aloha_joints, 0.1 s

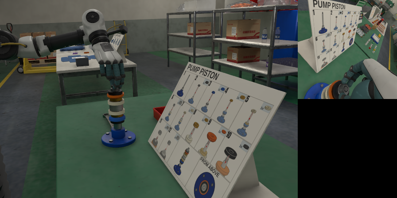R joints 46 14 54 -25 -89 70, 580 -464 1003, 0 0 -100, 14 -99 0, 19, tips 16 28 124, 24 62 125, 6 63 125, -10 41 65, -21 39 59. Torso joints 444. Base. Camera 333 -1316 1209, 38 88 -29, 91 -40 -4
[0.808, 0.247, 0.945, -0.440, -1.553, 1.229, 0.20, 0.016, 0.028, 0.124, 0.024, 0.062, 0.125, 0.006, 0.063, 0.125, -0.010, 0.041, 0.065, -0.021, 0.039, 0.059, 0.444, 0.000, 0.000, 0.000]

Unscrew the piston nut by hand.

[0.832, 0.239, 0.900, -0.465, -1.569, 1.279, 0.00, 0.019, 0.066, 0.108, 0.021, 0.044, 0.118, 0.005, 0.045, 0.117, -0.010, 0.041, 0.062, -0.021, 0.040, 0.058, 0.444, 0.000, 0.000, 0.000]
